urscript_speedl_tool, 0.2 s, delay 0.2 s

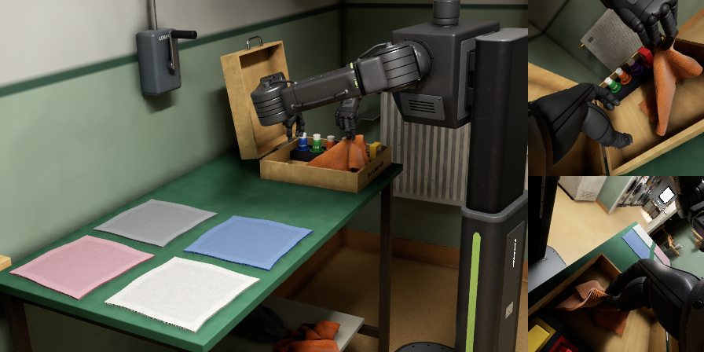R 245 581 1989, 0 100 0, -41 0 -91, 2, tips 12 29 105, 21 42 105, 8 43 107, -9 36 47, -18 35 43. L 72 574 1992, 2 100 -1, -46 0 -89, 52, tips 12 -7 105, 20 -72 105, 5 -72 105, -8 -34 55, -18 -32 50. Base. Camera 1532, -1 33 94, 100 4 0

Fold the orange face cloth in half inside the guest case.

speedl(in_tool([0.000, 0.000, 0.000, 0.00, 0.00, 0.00]), a=5) # right
rq_move(255) # right
set_thumb([0.000, 0.000, 0.000]) # right
set_index([0.000, 0.000, 0.000]) # right
set_middle([0.000, 0.000, 0.000]) # right
set_ring([0.000, 0.000, 0.000]) # right
set_little([0.000, 0.000, 0.000]) # right
speedl(in_tool([0.036, 0.012, 0.031, 0.10, 0.24, -0.55]), a=5) # left
rq_move(107) # left
set_thumb([0.005, -0.013, 0.000]) # left
set_index([0.000, 0.005, 0.000]) # left
set_middle([0.000, 0.006, 0.000]) # left
set_ring([0.000, 0.000, 0.000]) # left
set_little([0.000, 0.000, 0.000]) # left
set_base([0.000, 0.000, 0.00])
